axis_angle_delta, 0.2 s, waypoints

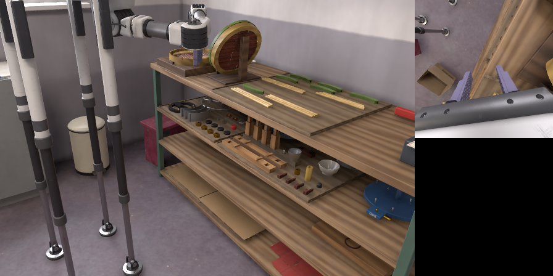R 593 -43 957, 0 0 -100, 80 60 0, 50. Base. Camera -340 -1408 1365, 53 72 -44, 81 -58 2

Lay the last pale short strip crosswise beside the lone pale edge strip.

position: 1.3 -6.6 0.0; rotation: 0.00 0.00 -1.00 10.5
base: 0.0 0.0 0.0
